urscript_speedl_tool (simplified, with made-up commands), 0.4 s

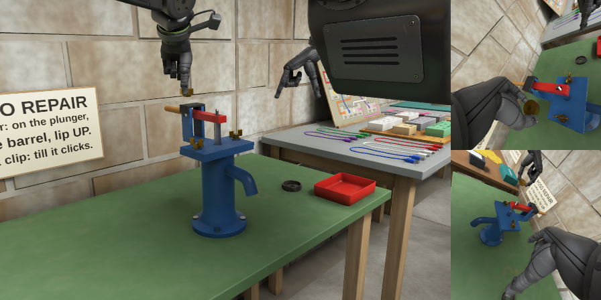R 175 102 859, 0 100 0, -99 0 13, 60, tips 12 -10 103, 13 88 104, 5 36 62, -8 34 55, -18 33 50. L -89 73 753, -1 100 0, 7 0 -100, 14, tips 14 -19 104, 13 -55 105, 6 -38 53, -8 -35 47, -18 -35 42. Base. Camera 414, -1 27 96, 100 2 0

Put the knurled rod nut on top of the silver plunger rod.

right: speedl(in_tool([-0.001, -0.001, 0.000, 0.00, 0.00, 0.00]), a=5)
right: rq_move(64)
right: set_thumb([0.000, 0.000, 0.000])
right: set_index([0.000, 0.000, 0.000])
right: set_middle([0.000, 0.000, 0.000])
right: set_ring([0.000, 0.000, 0.000])
right: set_little([0.000, 0.000, 0.000])
left: speedl(in_tool([0.120, -0.053, 0.006, 0.00, 0.00, 0.00]), a=5)
left: rq_move(253)
left: set_thumb([0.000, 0.000, 0.000])
left: set_index([0.000, 0.000, 0.000])
left: set_middle([0.000, 0.000, 0.000])
left: set_ring([0.000, 0.000, 0.000])
left: set_little([0.000, 0.000, 0.000])
set_base([0.000, 0.000, 0.000])
